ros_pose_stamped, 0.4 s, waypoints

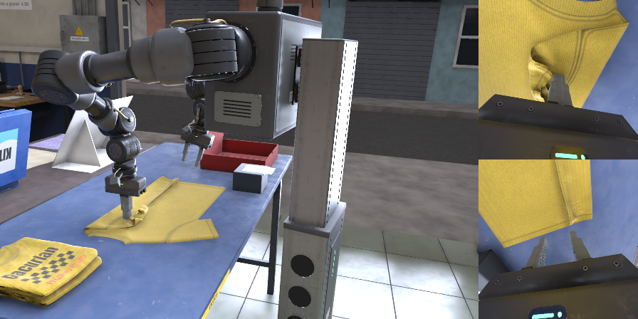R 427 -232 902, 27 5 -96, 95 15 28, 44. L 429 124 821, -1 0 -100, 99 16 -1, 0. Base. Camera -332 968 1331, 40 -87 -28, -90 -43 4
right_pose: {position: {x: 0.4266, y: -0.2319, z: 0.9016}, orientation: {x: 0.642, y: 0.754, z: 0.107, w: 0.090}}
right_gripper: {position: 0.0437}
left_pose: {position: {x: 0.4285, y: 0.1240, z: 0.8210}, orientation: {x: -0.647, y: -0.763, z: 0.002, w: 0.002}}
left_gripper: {position: 0.0000}
base: {forward: 0.0000, left: 0.0000, turn_left: 0.000}

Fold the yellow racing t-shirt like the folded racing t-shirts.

right_pose: {position: {x: 0.4263, y: -0.2321, z: 0.9018}, orientation: {x: 0.642, y: 0.754, z: 0.107, w: 0.090}}
left_pose: {position: {x: 0.3077, y: 0.1095, z: 0.8285}, orientation: {x: -0.646, y: -0.763, z: -0.002, w: 0.004}}
left_gripper: {position: 0.0001}
